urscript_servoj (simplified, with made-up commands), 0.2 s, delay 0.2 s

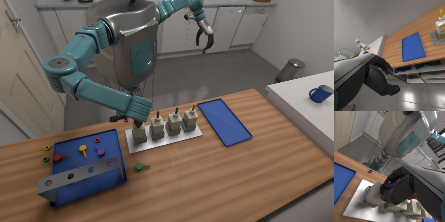R joints 100 63 -99 82 127 -98 -109, 419 -368 153, -1 -1 -100, -62 79 0, 28, tips 14 25 124, 25 68 125, 7 69 125. L joints 143 66 -114 140 80 -76 73, 402 238 279, 0 0 -100, -100 1 0, 46, tips 15 -16 124, 23 -77 125, 6 -77 126. Torso joints 310. Base. Camera 719 -676 710, -32 59 -75, 82 57 10
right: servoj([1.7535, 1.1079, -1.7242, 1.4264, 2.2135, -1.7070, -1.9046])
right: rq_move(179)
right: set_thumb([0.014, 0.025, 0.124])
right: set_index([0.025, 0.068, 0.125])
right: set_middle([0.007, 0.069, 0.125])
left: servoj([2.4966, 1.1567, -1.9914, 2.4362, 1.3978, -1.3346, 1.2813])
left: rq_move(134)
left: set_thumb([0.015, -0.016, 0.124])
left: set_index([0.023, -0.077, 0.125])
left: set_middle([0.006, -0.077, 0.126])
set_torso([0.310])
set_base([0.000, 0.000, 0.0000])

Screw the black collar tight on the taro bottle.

right: servoj([1.7229, 1.4195, -1.6719, 1.7477, 2.1396, -1.1855, -1.1379])
right: rq_move(219)
right: set_thumb([0.019, 0.058, 0.112])
right: set_index([0.021, 0.050, 0.120])
right: set_middle([0.006, 0.052, 0.119])
left: servoj([2.4958, 1.1558, -1.9920, 2.4362, 1.3968, -1.3345, 1.2821])
left: rq_move(135)
set_base([0.000, 0.000, 0.0001])
